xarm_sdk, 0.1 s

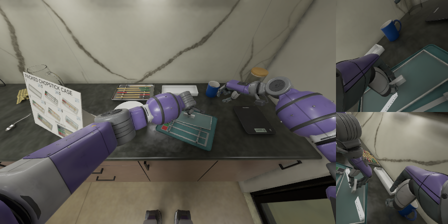R 541 -283 338, 26 22 -94, 72 60 34, 12, tips 15 28 124, 16 65 125, 6 43 75, -10 40 66. L 539 -132 204, 0 0 -100, -92 39 0, 7, tips 15 -34 124, 21 -56 125, 4 -55 125, -13 -55 121. Base. Head 0 49. Camera 94 0 732, 66 0 -75, 0 -100 0
right.set_servo_cartesian([540.7, -282.7, 338.4, 159.9, -0.2, 130.0])
right.set_gripper_position(102)
right.move_thumb(15.0, 27.9, 124.4)
right.move_index(15.5, 65.4, 125.3)
right.move_middle(6.2, 43.5, 74.5)
right.move_ring(-10.1, 40.4, 66.3)
left.set_servo_cartesian([538.7, -131.9, 204.1, -179.8, -0.1, -112.8])
left.set_gripper_position(63)
left.move_thumb(15.3, -33.5, 124.1)
left.move_index(20.6, -55.7, 125.2)
left.move_middle(3.7, -55.5, 124.8)
left.move_ring(-12.9, -54.9, 121.1)
base.move(0.0, 0.0, 0.0)
head.move(0.1, 48.7)

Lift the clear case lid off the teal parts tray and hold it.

right.set_servo_cartesian([540.7, -282.8, 338.4, 159.9, -0.2, 130.0])
right.set_gripper_position(106)
right.move_thumb(15.0, 27.6, 124.8)
right.move_index(15.4, 65.9, 125.4)
right.move_middle(6.1, 43.5, 74.4)
right.move_ring(-10.1, 40.5, 65.4)
left.set_gripper_position(0)
left.move_thumb(16.3, -50.5, 118.4)
left.move_index(20.1, -46.4, 121.6)
left.move_middle(4.1, -51.0, 122.9)
left.move_ring(-12.6, -53.1, 120.3)
